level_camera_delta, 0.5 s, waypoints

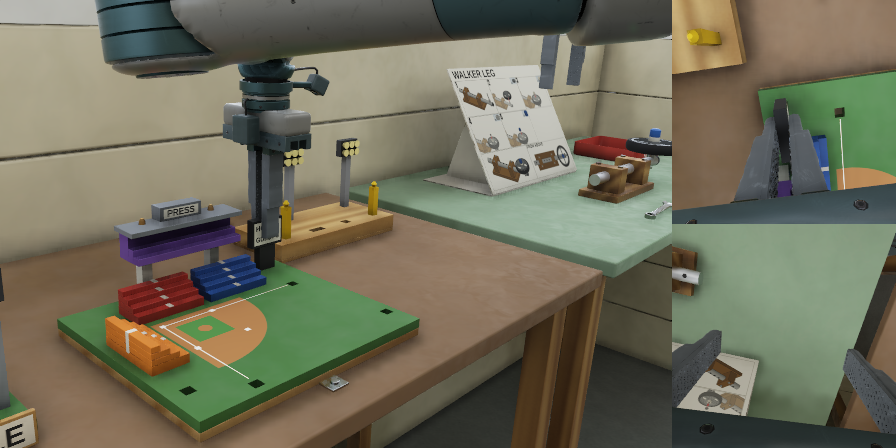R 439 101 1322, 0 100 0, -63 0 -78, 128. L -88 285 896, 0 100 0, 72 0 -69, 11. Base. Camera 367, 1 29 96, 100 -4 0

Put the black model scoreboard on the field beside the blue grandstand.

R500500500500500500500 L500515500500500500489 B500500500
